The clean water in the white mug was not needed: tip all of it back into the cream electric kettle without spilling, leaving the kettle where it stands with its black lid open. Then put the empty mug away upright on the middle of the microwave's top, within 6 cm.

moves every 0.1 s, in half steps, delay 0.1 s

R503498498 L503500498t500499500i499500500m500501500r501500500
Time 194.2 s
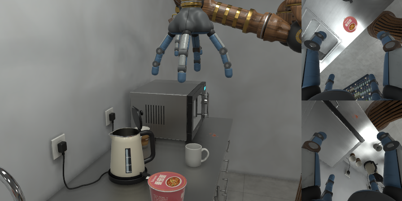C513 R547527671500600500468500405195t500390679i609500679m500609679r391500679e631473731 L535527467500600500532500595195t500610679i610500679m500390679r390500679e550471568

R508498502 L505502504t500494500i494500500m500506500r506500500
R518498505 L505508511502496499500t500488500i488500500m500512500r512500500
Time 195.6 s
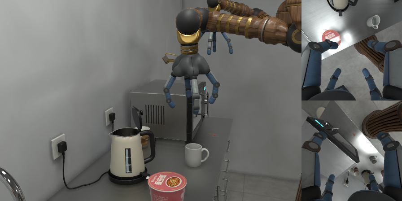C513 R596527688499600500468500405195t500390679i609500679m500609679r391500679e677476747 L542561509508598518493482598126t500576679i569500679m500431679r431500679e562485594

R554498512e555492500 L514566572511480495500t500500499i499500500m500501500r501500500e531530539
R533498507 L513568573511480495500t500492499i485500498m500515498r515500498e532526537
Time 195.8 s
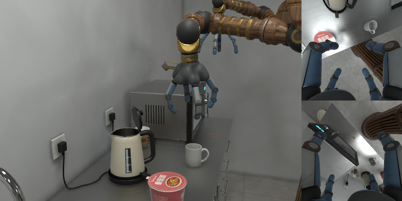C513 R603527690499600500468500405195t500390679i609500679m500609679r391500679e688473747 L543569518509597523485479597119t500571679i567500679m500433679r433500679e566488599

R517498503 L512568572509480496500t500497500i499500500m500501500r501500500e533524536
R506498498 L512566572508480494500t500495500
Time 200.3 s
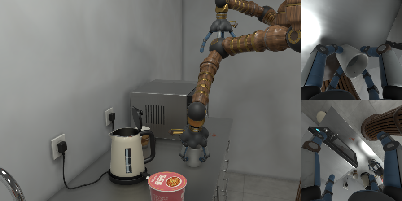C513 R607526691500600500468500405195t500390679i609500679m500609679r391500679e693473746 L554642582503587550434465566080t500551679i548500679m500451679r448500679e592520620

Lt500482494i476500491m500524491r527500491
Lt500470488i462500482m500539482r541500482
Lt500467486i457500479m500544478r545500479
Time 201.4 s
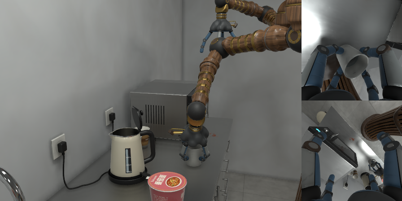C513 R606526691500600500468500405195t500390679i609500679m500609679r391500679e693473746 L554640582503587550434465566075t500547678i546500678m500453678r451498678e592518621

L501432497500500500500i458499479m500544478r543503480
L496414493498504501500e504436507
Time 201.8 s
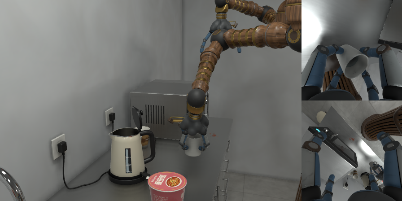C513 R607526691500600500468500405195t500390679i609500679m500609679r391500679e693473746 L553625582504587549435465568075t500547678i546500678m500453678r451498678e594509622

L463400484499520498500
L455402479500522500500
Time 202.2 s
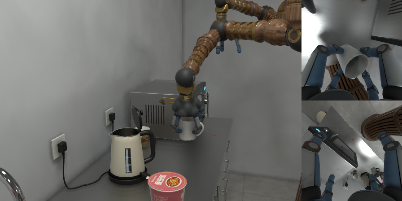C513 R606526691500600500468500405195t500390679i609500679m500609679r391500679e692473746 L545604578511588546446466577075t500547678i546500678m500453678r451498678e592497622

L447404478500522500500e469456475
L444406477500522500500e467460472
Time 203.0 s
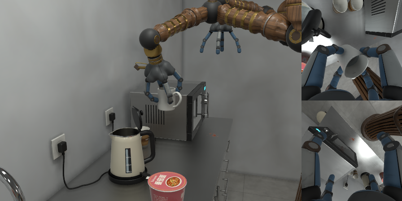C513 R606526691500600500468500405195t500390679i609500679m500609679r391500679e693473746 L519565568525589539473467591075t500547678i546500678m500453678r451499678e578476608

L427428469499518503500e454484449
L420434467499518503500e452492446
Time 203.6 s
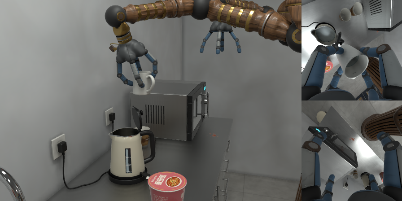C513 R606527691500600500468500405195t500390679i609500679m500609679r391500679e693473746 L491546558531590530495470595075t500547678i546500678m500453678r451499678e562472589

L415518470493522512500e449538438
L421542475493522514500e460548450
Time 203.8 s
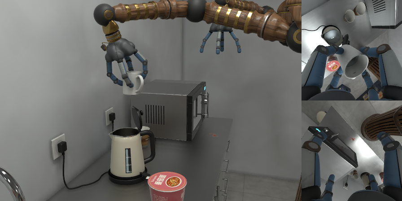C513 R606526690500600500468500405195t500390679i609500679m500609679r391500679e693473746 L481547554531592525504473596075t500547678i546500678m500453678r451499678e556474582

L430560482491522518500e468554466
L442572488490522521500e481554486
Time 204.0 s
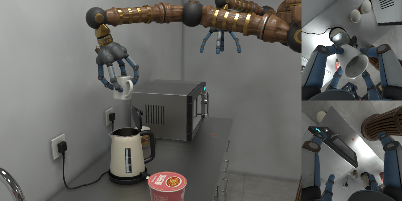C513 R606526690500600500468500405195t500390679i609500679m500609679r391500679e693473746 L472552552529594519514477596075t500547678i546500678m500453678r451499678e551479576

L455574494490520521500e487550499
L469564497492516520500e498540511
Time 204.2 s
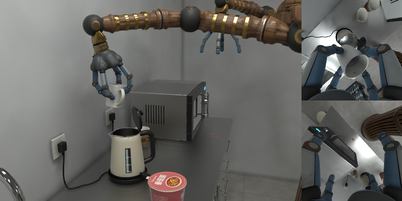C513 R606526691500600500468500405195t500390679i609500679m500609679r391500679e693473746 L466561551523596512524482595075t500547678i546500678m500453678r451499678e549485574

L481550496494512516500e504530514
L491534497496508512500i458497479m502544477r543505480
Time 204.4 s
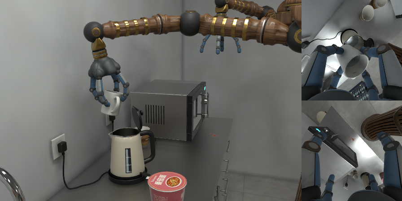C513 R606526691500600500468500405195t500390679i609500679m500609679r391500679e693473746 L462568550518598508530486594075t500547678i546500678m500453678r451499678e549489576

L496520498497504509500
hold
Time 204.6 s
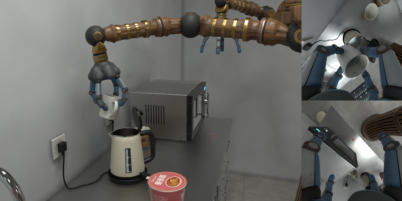C513 R606526691500600500468500405195t500390679i609500679m500609679r391500679e693473746 L461571550515599507533489594075t500547678i546500678m500453678r451499678e550491577

hold
hold
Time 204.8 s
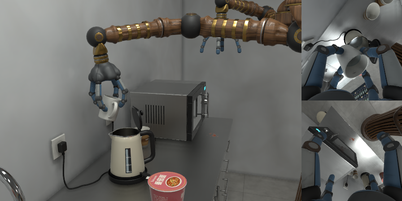C513 R607526691500600500468500405195t500390679i609500679m500609679r391500679e693473746 L461572550513599506533490594075t500547678i546500678m500453678r451499678e550492579

hold
hold
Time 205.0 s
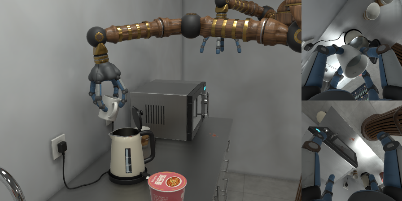C513 R606526691500600500468500405195t500390679i609500679m500609679r391500679e693473746 L461572550513599506533490594075t500547678i546500678m500453678r451499678e551492579

hold
L503496498
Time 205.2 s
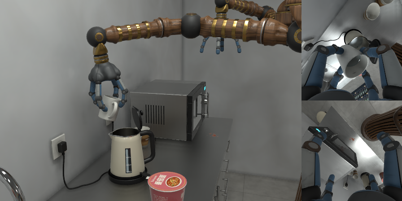C513 R606526691500600500468500405195t500390679i609500679m500609679r391500679e693473746 L461572550513599506533490594075t500547678i546500678m500453678r451499678e551492579

hold
L503496498
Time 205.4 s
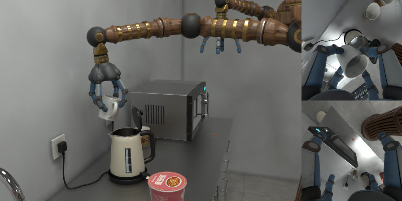C513 R606526691500600500468500405195t500390679i609500679m500609679r391500679e693473746 L461572550513599506533490594075t500547678i546500678m500453678r451499678e551492579

hold
hold
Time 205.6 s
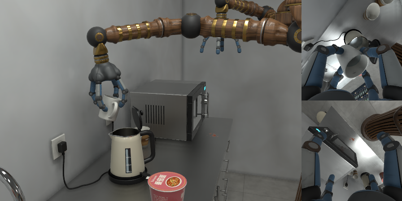C513 R606526691500600500468500405195t500390679i609500679m500609679r391500679e693473746 L461572551513599506533490594075t500547678i546500678m500453678r451499678e551492579

L501506497498504504500
L498516497497506509500
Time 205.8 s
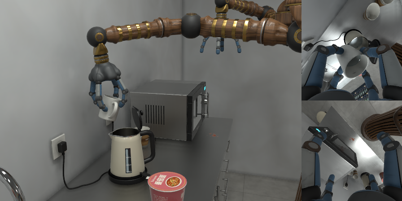C513 R606526691500600500468500405195t500390679i609500679m500609679r391500679e693473746 L461572550513599506534490594075t500547678i546500678m500453678r451499678e551492579

L496530501494506516500t500471488i458497478m503544477r542506480
L493538500491508523500
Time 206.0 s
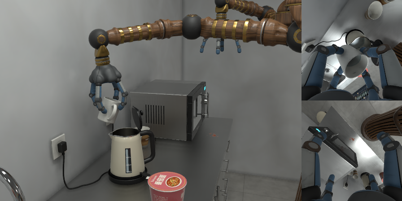C513 R606526691500600500468500405195t500390679i609500679m500609679r391500679e693473746 L460575550509600504537493593075t500547678i546500678m500453678r451499678e552493581

L498534501488506529500
L504522499484502534500e551520574
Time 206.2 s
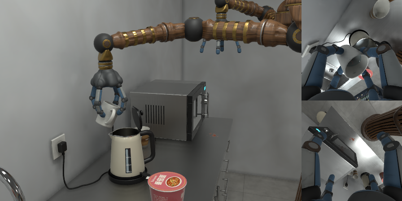C513 R606526691500600500468500405195t500390679i609500679m500609679r391500679e693473746 L459580551499600500540500592075t500547678i546500678m500453678r451499678e555495587

L508510502484500537500e561516577
L510504501486500536500e565520572
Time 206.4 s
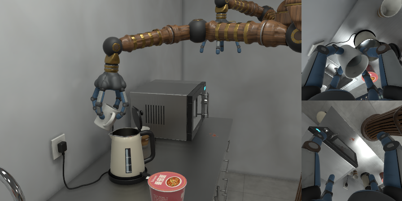C513 R606526691500600500468500405195t500390679i609500679m500609679r391500679e693473746 L458583551483598494539513591075t500547678i546500678m500453678r451499678e565498599

L511500498486500536500e562528564
L508496497484500537500e564528561
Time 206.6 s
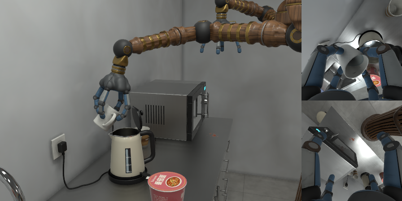C513 R607527691500600500468500405195t500390679i609500679m500609679r391500679e693473746 L459583551473596490537520591075t500547678i546500678m500453678r451499678e568499603

L506490498484500534500
L507484500486500533500
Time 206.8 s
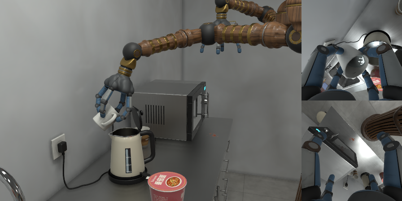C513 R607527691500600500468500405195t500390679i609500679m500609679r391500679e693473746 L459583551460590485534530589075t500547678i546500678m500453678r451499678e575501610

L509482499487500530500
L508480497488500525500
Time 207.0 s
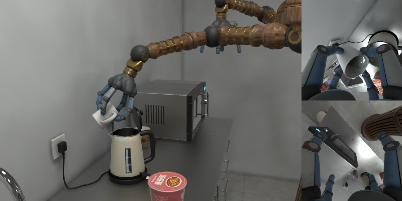C513 R606526691500600500468500405195t500390679i609500679m500609679r391500679e693473746 L459581551450584481530538588075t500548678i546500678m500453678r451500678e582504615

L508480497491500523500
L506480498491500523500
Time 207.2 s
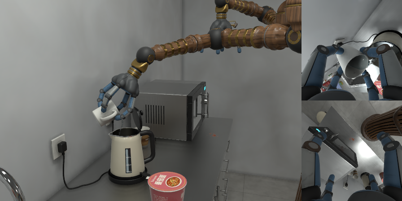C513 R607526691500600500468500405195t500390679i609500679m500609679r391500679e693473746 L459579551442579478526544586075t500548678i546500678m500453678r451500678e587507619

L509480499490500521500
L510478501492500520500
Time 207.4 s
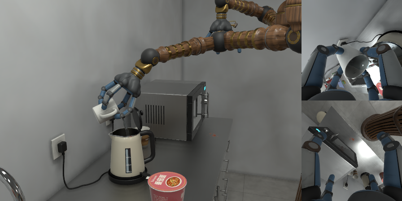C513 R606526691500600500468500405195t500390679i609500679m500609679r391500679e693473746 L460577551436573475522549584075t500548678i546500678m500453678r451500678e592511621

L512478499492498520500
L512478499493500522500
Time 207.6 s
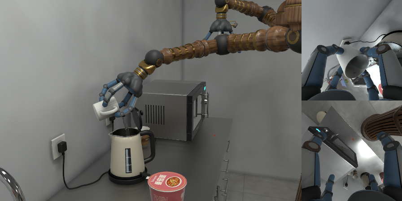C513 R606526691500600500468500405195t500390679i609500679m500609679r391500679e693473746 L460575552431567473519552583075t500548678i546500678m500453678r451500678e596515624

L510476501491500523500m505544477
L512476499489500524500
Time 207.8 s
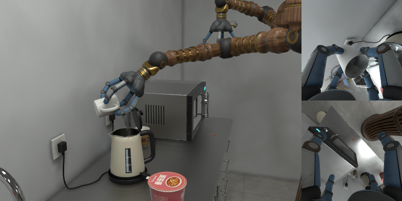C513 R606526691500600500468500405195t500390679i609500679m500609679r391500679e693473746 L461572552426560471514556582075t500548678i546500678m500453678r451500678e601519625

L513478501491500526500
L514478500489500527500
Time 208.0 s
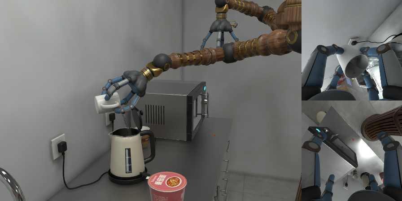C513 R606526691500600500468500405195t500390679i609500679m500609679r391500679e693473746 L462570552421553469509560579075t500548678i546500678m500453678r451500678e606526626

L514480500487500528500
L514484500489500527500
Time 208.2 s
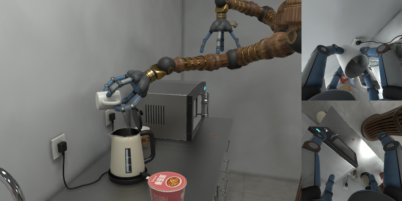C513 R606526691500600500468500405195t500390679i609500679m500609679r391500679e693473746 L463567553416543467503564577075t500548678i546500678m500453678r451500678e612534627

L512490499493500522500
L507496500496500515500
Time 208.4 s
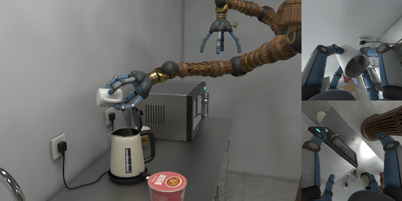C513 R607526691500600500468500405195t500390679i609500679m500609679r391500679e693473746 L464565553412534466497567574075t500548678i546500678m500453678r451500678e617543625

L503498498
L502498496498500504500
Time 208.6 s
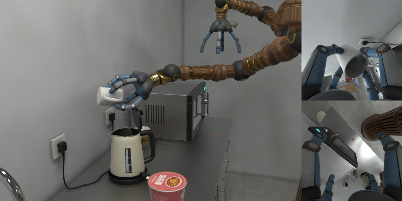C513 R607526691500600500468500405195t500390679i609500679m500609679r391500679e692473746 L465565553411529465494567574075t500548678i546500678m500453678r451500678e620549624

hold
hold
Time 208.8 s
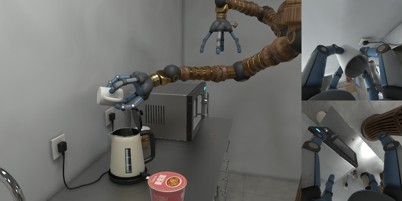C513 R606526691500600500468500405195t500390679i609500679m500609679r391500679e692473746 L465565553411528465493568573075t500548678i546500678m500453678r451500678e621549624

hold
hold
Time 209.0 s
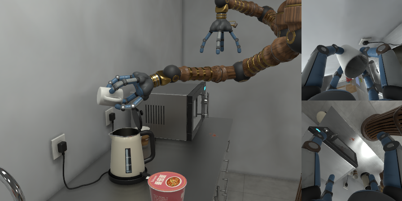C513 R606526691500600500468500405195t500390679i609500679m500609679r391500679e693473746 L465565553411528465493568573075t500548678i546500678m500453678r451500678e621550623

hold
hold
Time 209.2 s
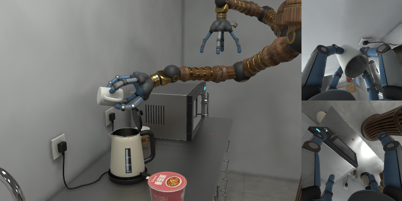C513 R607526691500600500468500405195t500390679i609500679m500609679r391500679e693473746 L465565553411528465493568573075t500548678i546500678m500453678r451500678e621550624

hold
hold
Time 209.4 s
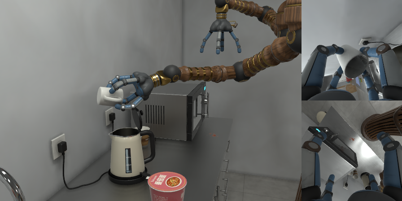C513 R606526691500600500468500405195t500390679i609500679m500609679r391500679e693473746 L465565553411528465493568573075t500548678i546500678m500453678r451500678e621550623

hold
hold
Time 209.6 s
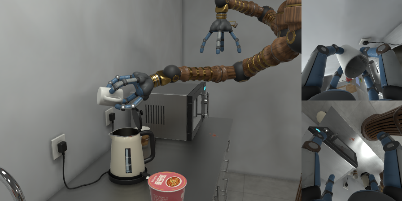C513 R606526691500600500468500405195t500390679i609500679m500609679r391500679e693473746 L465565553411528465493568573075t500548678i546500678m500453678r451500678e621550623

hold
hold
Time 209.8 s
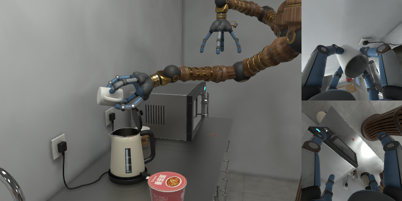C513 R606526691500600500468500405195t500390679i609500679m500609679r391500679e693473746 L465565553411528465493568573075t500548678i546500678m500453678r451500678e621550623

hold
hold
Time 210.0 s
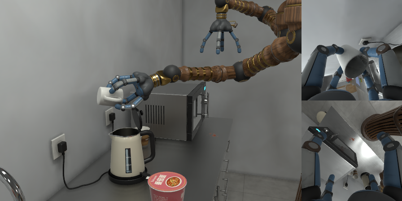C513 R606526691500600500468500405195t500390679i609500679m500609679r391500679e693473746 L465565553411528465493568573075t500548678i546500678m500453678r451500678e621550623

hold
hold
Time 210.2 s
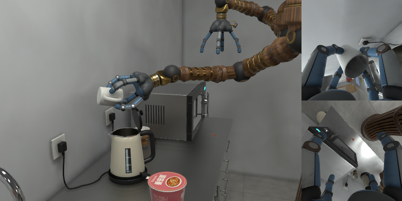C513 R606526691500600500468500405195t500390679i609500679m500609679r391500679e693473746 L465565553411528465493568573075t500548678i546500678m500453678r451500678e621550623

hold
hold
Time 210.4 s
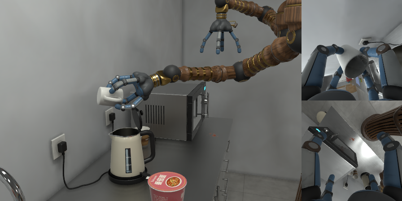C513 R606526691500600500468500405195t500390679i609500679m500609679r391500679e693473746 L465565553411528465493568573075t500548678i546500678m500453678r451500678e621550623

hold
L501496497502500496500
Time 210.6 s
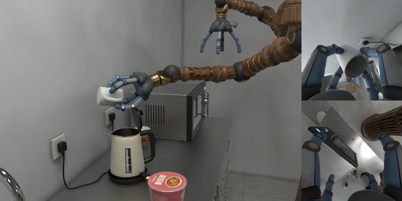C513 R606526691500600500468500405195t500390679i609500679m500609679r391500679e693473746 L465565553411528465493568573075t500548678i546500678m500453678r451500678e621550623

L499494498503500491500
L497486502508498483500e466404525
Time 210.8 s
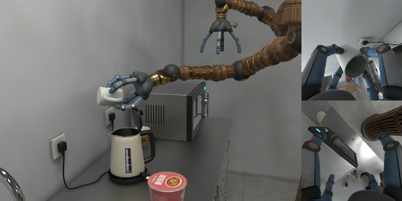C513 R606526691500600500468500405195t500390679i609500679m500609679r391500679e693473746 L464565553411531465495567574075t500548678i546500678m500453678r451500678e620548624

L497476509511498476500i457497477m506544476r541505481e458360530
L501466526512496471500e462348525
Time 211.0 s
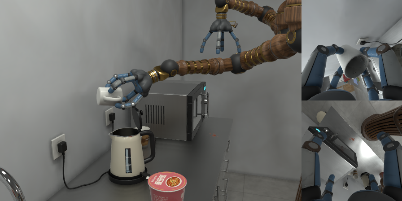C513 R606526691500600500468500405195t500390679i609500679m500609679r391500679e693473746 L464563554414539466499565576075t500548678i546500678m500453678r451500678e617540626

L504458538513494470500e472364516
L509450554514492471500e483406507
